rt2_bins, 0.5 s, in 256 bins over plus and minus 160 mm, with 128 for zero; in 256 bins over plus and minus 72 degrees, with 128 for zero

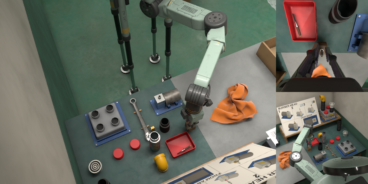R 821 -76 70, 0 0 -100, -100 -4 0, 20. Camera 1213 -384 1184, -49 12 -87, 35 93 -7

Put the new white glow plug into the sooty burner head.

0 128 128 127 128 128 128 254
